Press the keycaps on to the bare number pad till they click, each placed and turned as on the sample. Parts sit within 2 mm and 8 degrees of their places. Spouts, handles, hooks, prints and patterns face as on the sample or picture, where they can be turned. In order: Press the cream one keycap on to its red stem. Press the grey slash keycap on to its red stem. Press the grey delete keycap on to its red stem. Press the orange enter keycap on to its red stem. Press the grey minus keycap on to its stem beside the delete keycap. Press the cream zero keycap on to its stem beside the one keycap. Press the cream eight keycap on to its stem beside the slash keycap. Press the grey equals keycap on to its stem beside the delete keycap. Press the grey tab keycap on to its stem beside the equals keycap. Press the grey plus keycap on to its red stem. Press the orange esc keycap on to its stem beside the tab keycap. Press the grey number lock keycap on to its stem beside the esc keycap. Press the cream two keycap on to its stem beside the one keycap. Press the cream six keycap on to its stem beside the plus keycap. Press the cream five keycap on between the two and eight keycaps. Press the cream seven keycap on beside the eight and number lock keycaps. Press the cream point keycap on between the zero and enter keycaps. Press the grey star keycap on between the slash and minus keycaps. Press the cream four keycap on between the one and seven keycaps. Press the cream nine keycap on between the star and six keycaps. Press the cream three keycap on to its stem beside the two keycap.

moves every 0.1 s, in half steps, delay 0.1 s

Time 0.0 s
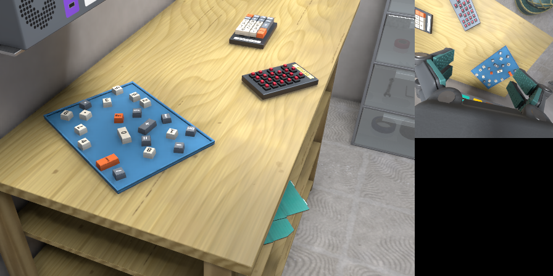C537 R506557456500600500475500403112e600456393

hold
R497502497
R495506494
R487518485500500503500
R475536474501500507500
R464558462502500509500
R456576456504500510500
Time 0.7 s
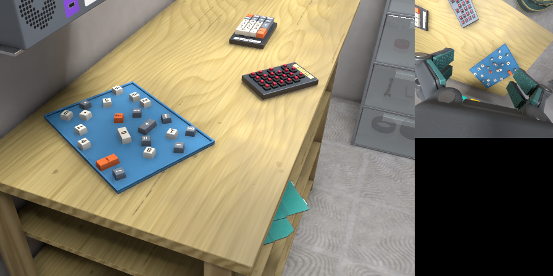C537 R503562453498600500475500403112e598457393

R452590452504500510500
R452596452502500511500
R455594452502500511500
R456584453503500513500
R463566461502500511500
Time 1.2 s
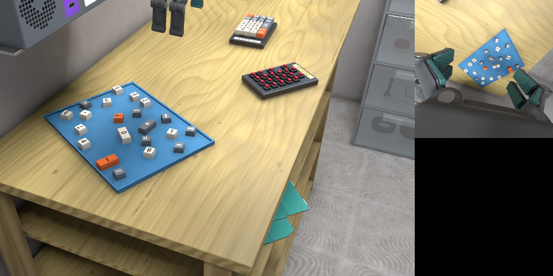C537 R491586441489599503475500403112e587463391

R473544470501500507500
R484524482501500504500
R492510491
R497502497
hold
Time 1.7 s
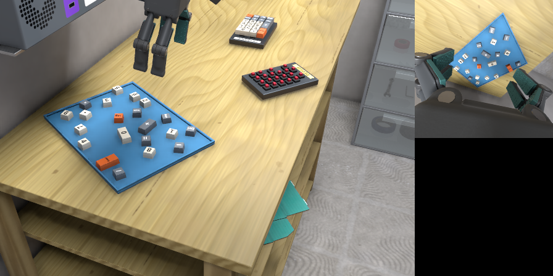C537 R484597434484599504475500403112e580467389

hold
hold
hold
hold
R500502500499496501460
R500506497500488503460
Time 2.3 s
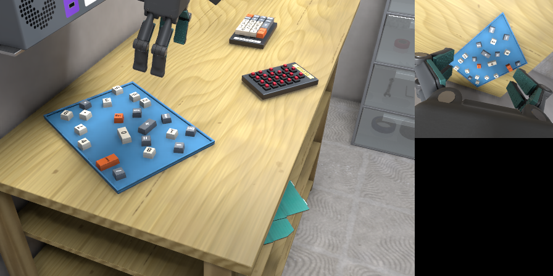C537 R484597434484599504475500403112e580467389

R501514492501470501460
R498524486501450501460
R498538483500434503460
R501550483500426506470
R504554483498422507500
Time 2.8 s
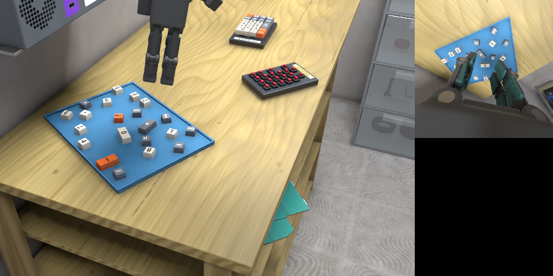C537 R484602431482598498510500401031e584470402

R504554480497422505500
R505556482497422503500
R508556485497422503500
R509548486496426504500
R509538486496434504500
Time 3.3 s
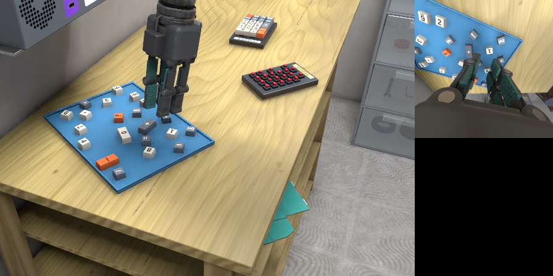C537 R485617427485597483574500433025e587485428

R506528489497452503500
R502520490499472501500
R501510492500486500500
R502506493
hold
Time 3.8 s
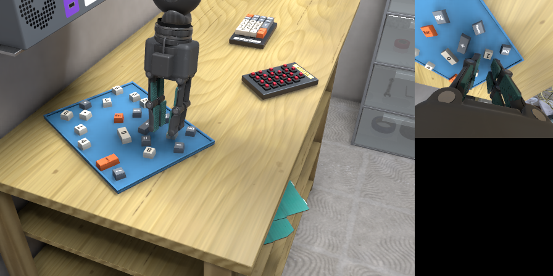C537 R487625424491597476594500466025e588495439

hold
hold
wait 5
R501504499500502500500
R501510499500504500500
R501516499
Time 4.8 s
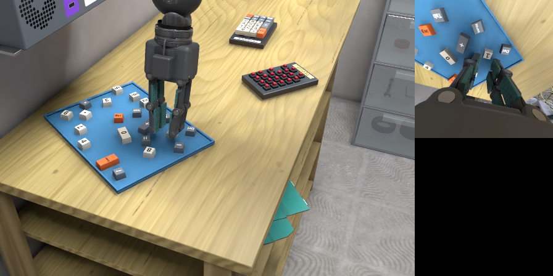C537 R487625424491597476594500466025e587495439

R499516499500502500500
R499510499
R500504500
hold
R501500499500500500485
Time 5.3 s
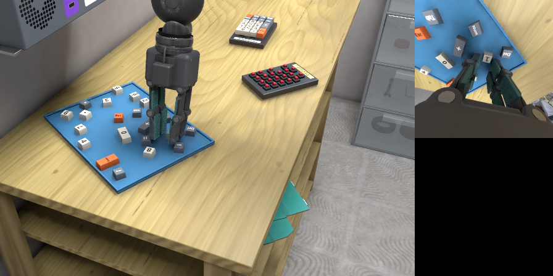C537 R487629424491597476593500464025e586497439

hold
hold
hold
hold
hold
R499486499
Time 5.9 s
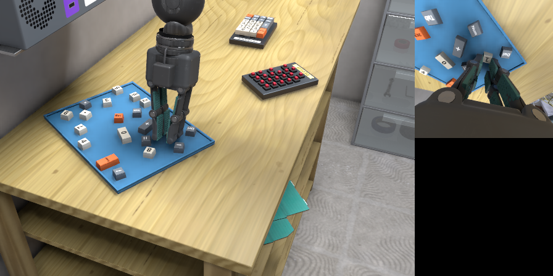C537 R487629424491597476593500464016e586497439

R500472500
R505462503500502500500
R516464510500504500500
R537472526500512500500
R558480545500520500500
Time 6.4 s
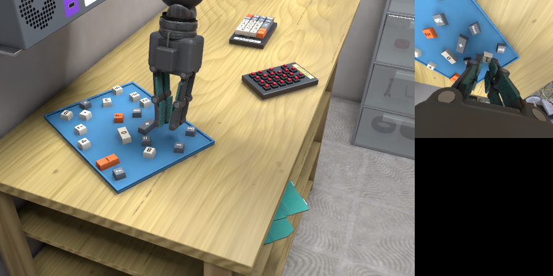C537 R489621426490597476592500462016e590493439

R576488558500524500500e568468517
R587496568499528499500e573470516
R591500569499530499500e576472516
R592500571501530499500e576474516
R593500572501530499500e574476512
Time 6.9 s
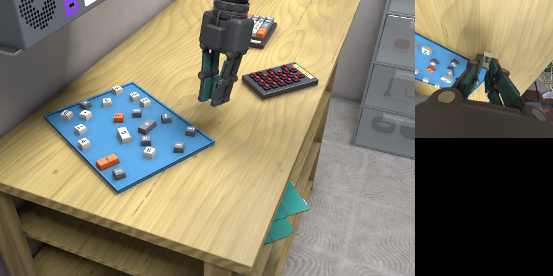C537 R511620443484596479580500440016e609485443

R592500571501530499500e572478509
R593500572500532497500e570480507
R592500574501532499500
R591502572501530499500
R588500569501528499500
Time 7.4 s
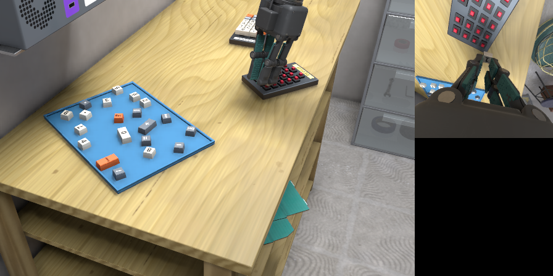C537 R536620462478596484559500420016e629480447

R572500557500524497500
R554502543500518497500
R530504524501510499500
R511504509
R503504500
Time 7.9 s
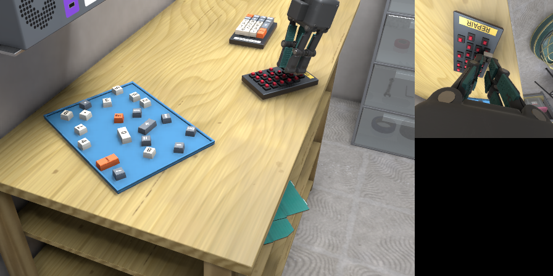C537 R550620474477596488546500411016e642478447

hold
R500502500
R500500500
hold
hold
R497500500500502500500
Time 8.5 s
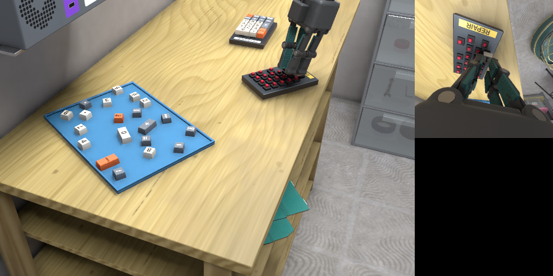C537 R551621474477597488545500411016e641478447

R496504501
R496508501500502500500
R497510500
R499510499
R500508497
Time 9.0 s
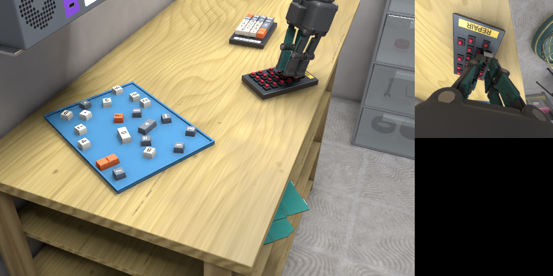C537 R550623474477597488544500410016e640479448

hold
R500502500500500500510
R500500500500500500506
hold
hold
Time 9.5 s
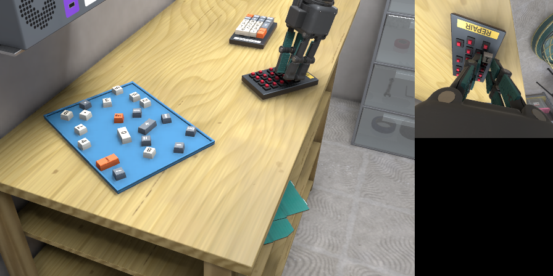C537 R550624474477597488544500410026e639480449

hold
hold
R500492497
R497486497
R496488496
R496494496
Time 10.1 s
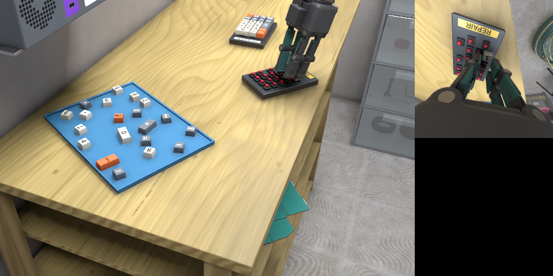C537 R550623474477597488544500410022e640479448

hold
hold
R500500497500500500478
hold
hold
